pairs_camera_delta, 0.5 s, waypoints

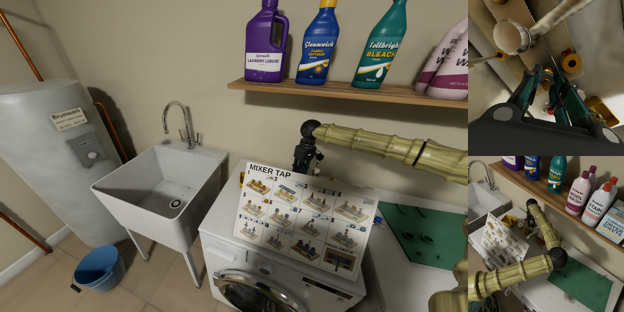R 334 77 834, 0 83 56, -92 23 -33, 24. Base. Camera 1477, 0 -83 -56

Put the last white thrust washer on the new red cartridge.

position x=+0 y=+1 z=+1 rotation rx=-0.5 ry=+0.0 rz=-0.1 grip=+15 | base forward=+1 left=+0 turn_left=+0.0
